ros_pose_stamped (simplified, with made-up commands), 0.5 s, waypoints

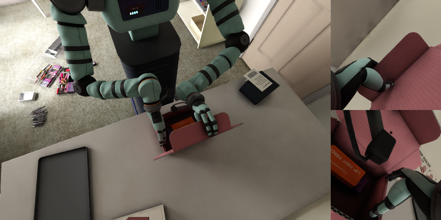R 495 -100 872, 17 -7 -98, 98 -10 18, 81, tips 12 -11 103, 17 85 105, 3 90 105. L 592 32 1022, 98 -5 -19, -19 1 -98, 9, tips 13 -29 104, 18 -50 105, 3 -51 105. Base. Camera 656 -141 1473, -38 15 -91, 36 93 0
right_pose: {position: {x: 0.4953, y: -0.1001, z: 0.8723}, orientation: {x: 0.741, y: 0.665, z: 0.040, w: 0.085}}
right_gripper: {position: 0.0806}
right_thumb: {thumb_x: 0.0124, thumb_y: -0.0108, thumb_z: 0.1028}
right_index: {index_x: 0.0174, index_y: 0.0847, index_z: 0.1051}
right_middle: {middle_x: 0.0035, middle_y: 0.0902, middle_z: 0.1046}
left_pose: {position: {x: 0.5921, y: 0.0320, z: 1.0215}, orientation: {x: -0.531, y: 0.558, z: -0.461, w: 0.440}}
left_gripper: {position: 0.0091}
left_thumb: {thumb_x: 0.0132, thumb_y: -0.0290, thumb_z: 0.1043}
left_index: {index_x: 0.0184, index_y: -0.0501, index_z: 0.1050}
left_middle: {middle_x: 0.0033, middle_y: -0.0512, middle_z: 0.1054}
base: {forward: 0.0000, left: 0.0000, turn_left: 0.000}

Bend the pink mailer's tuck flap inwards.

right_pose: {position: {x: 0.4943, y: -0.1005, z: 0.8684}, orientation: {x: 0.742, y: 0.665, z: 0.034, w: 0.079}}
right_gripper: {position: 0.0710}
right_thumb: {thumb_x: 0.0124, thumb_y: -0.0109, thumb_z: 0.1028}
right_index: {index_x: 0.0166, index_y: 0.0739, index_z: 0.1069}
right_middle: {middle_x: 0.0034, middle_y: 0.0903, middle_z: 0.1046}
left_pose: {position: {x: 0.5765, y: 0.0318, z: 1.0277}, orientation: {x: -0.584, y: 0.611, z: -0.388, w: 0.369}}
left_gripper: {position: 0.0093}
left_thumb: {thumb_x: 0.0126, thumb_y: -0.0286, thumb_z: 0.1040}
left_index: {index_x: 0.0178, index_y: -0.0500, index_z: 0.1051}
left_middle: {middle_x: 0.0033, middle_y: -0.0514, middle_z: 0.1054}
